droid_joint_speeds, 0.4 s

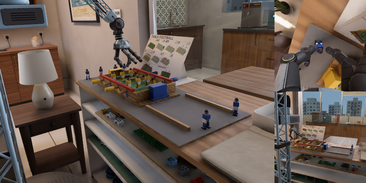R joints -55 74 -37 82 46 39 67, 730 369 76, 6 -12 -99, 45 -88 14, 31, tips 0 -28 176, 30 124 157, 0 27 178, -30 124 157. Torso joints 732. Base. Camera 53 -1098 420, 44 84 -32, 88 -48 -6

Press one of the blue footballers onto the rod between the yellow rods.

[0.01, 0.02, 0.01, -0.02, -0.01, 0.00, 0.00, 0.81, 0.000, 0.009, 0.000, 0.000, 0.000, 0.000, 0.000, -0.005, 0.000, 0.000, 0.000, 0.000, 0.000, 0.000, 0.000, 0.000]
